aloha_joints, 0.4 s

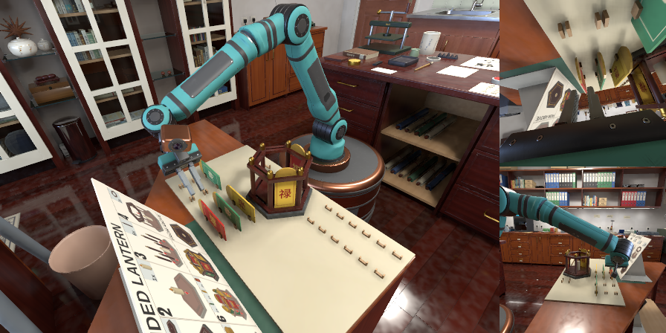R joints 12 27 88 53 74 -110, 911 -4 96, 16 75 -64, -98 21 1, 18. Base. Camera 1198 473 546, -59 -55 -58, -65 76 -5
[0.208, 0.478, 1.532, 0.926, 1.294, -1.915, 0.16, 0.000, 0.000, 0.000]

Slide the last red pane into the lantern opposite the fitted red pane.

[0.209, 0.480, 1.537, 0.926, 1.289, -1.920, 0.16, 0.000, 0.000, 0.000]
